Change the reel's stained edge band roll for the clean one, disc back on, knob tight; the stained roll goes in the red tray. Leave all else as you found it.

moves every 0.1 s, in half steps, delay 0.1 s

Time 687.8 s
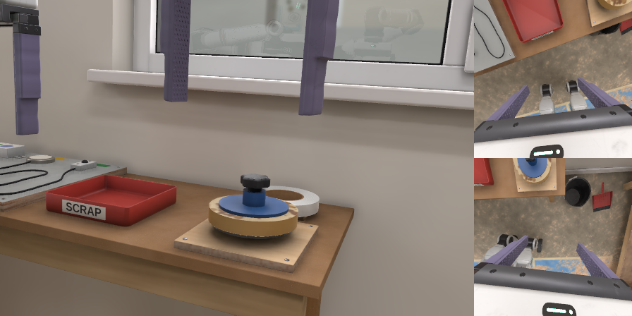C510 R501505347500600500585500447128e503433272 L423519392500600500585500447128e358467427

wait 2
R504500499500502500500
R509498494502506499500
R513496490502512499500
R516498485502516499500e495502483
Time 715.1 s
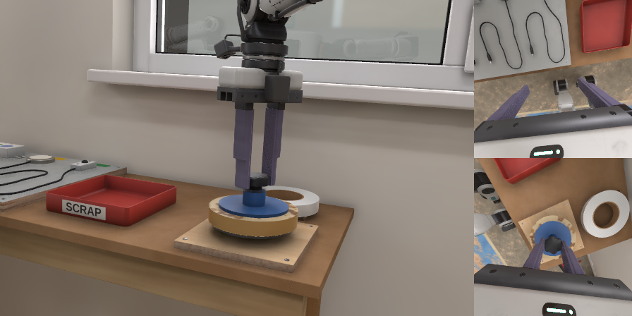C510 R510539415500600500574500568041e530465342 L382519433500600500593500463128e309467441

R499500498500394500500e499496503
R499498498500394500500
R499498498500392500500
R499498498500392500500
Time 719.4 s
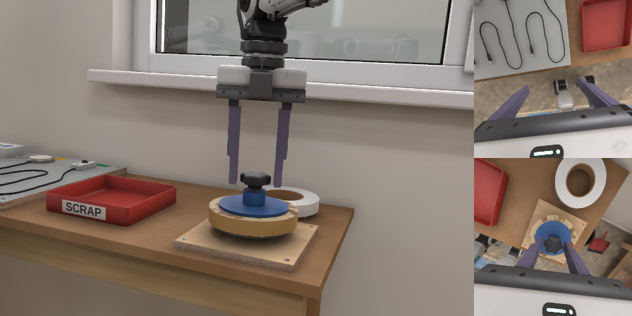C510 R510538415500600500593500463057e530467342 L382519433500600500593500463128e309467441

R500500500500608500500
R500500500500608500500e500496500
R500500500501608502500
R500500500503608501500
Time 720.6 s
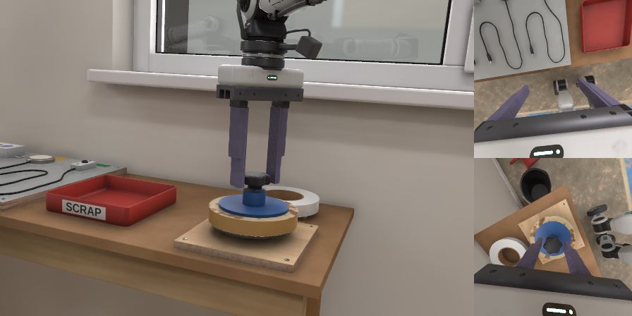C510 R510539415500600500407500462057e530466343 L382519433500600500593500463128e309467441

R500500500501608502500
R500500500500608500500
R500500500500608500500e499494503
R500502500500608500500
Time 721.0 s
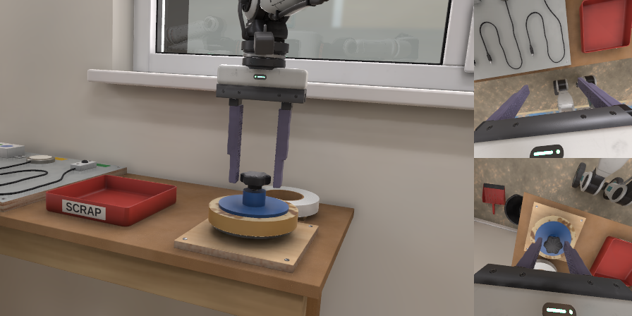C510 R510539415500600500409500542057e530466342 L382519433500600500593500463128e309467441

R500500500500608500500
R500500500500608500500
R500500500500608500500e499496503
R500500500500608500500
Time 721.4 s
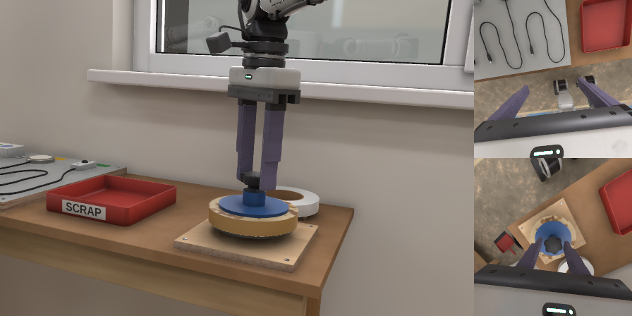C510 R510539415500600500469500595057e530465342 L382519433500600500593500463128e309467441

R498500501500608500500
R500502500500608500500
R500502500500606500500e499494503
R500500500500608500500
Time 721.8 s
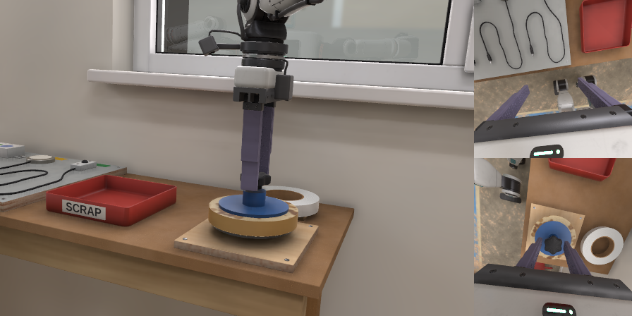C510 R510539415500600500557500582057e530465342 L382519433500600500593500463128e309467441

R500498500500598500500
R500500500500558500500
hold
hold
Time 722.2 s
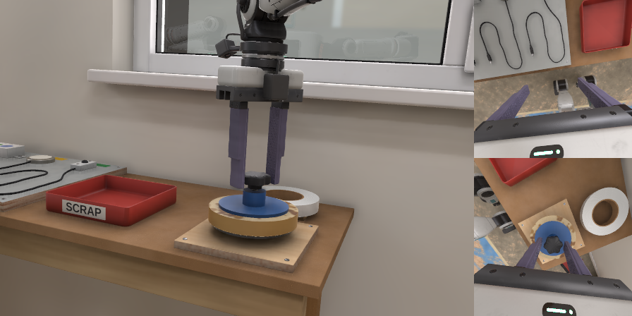C510 R510539415500600500583499556057e530465342 L382519433500600500593500463128e309467441

R500500500500500500460
R500500500500500500460
R500500500500500500460
hold
R499500498500500500460
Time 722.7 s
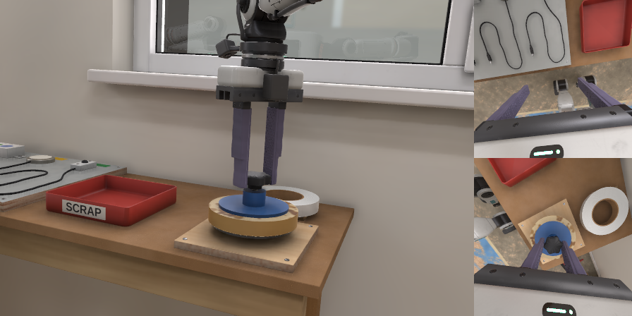C510 R510539415500600500583500556041e530465342 L382519433500600500593500463128e309467441

hold
hold
R499500498500470500500
R499500498498426501500
R499500498498400501500e499496503
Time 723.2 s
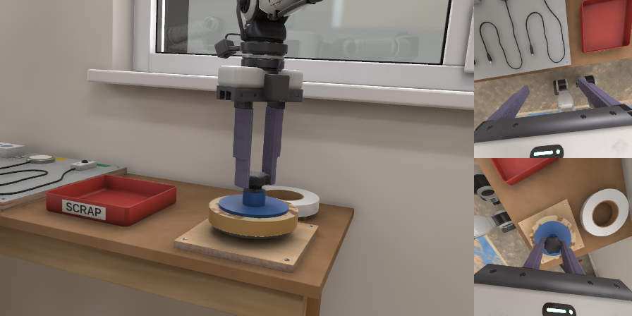C510 R510539415500600500572499569041e530465342 L382519433500600500593500463128e309467441

R499498498500392500500
R499498498500392500500
R499498498500392500500
R499498498500392500500
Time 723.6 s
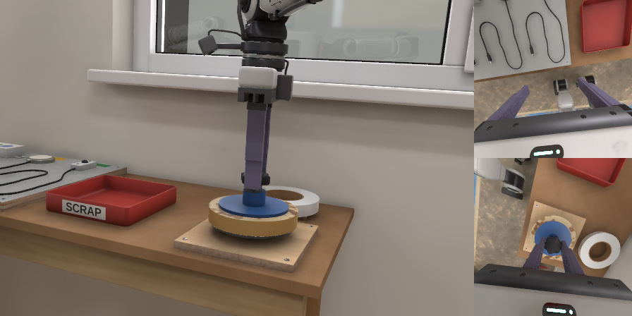C510 R510539415500600501489499599041e530465342 L382519433500600500593500463128e309468441

R499498498500392500500e499496503
R499498498499392498500
R499498498499392498500
R499498498500392500500
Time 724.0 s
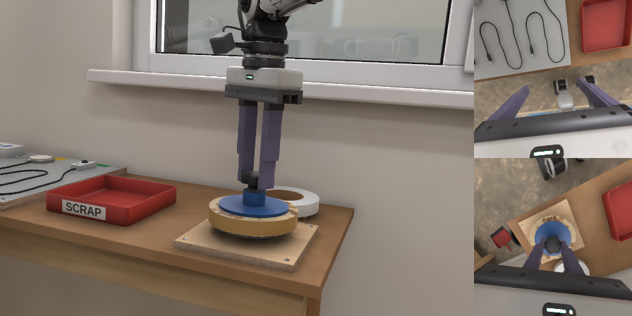C510 R510539415500600500427500568041e530465342 L382519433500600500593500463128e309468441

R499498498500390500500
R499498498499390498500
R499498498499392498500e500496500
R499498498500392500500
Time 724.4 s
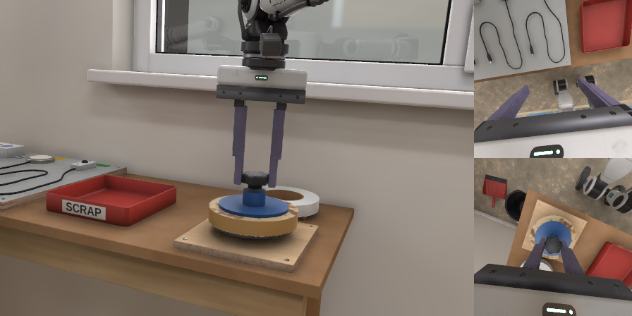C510 R510539415500600500400500492041e530466342 L382519433500600500593500463128e309467441

R499496498500392500500
R499496498500392500500
R499496498502392499500
R499496498502392499500e500496496
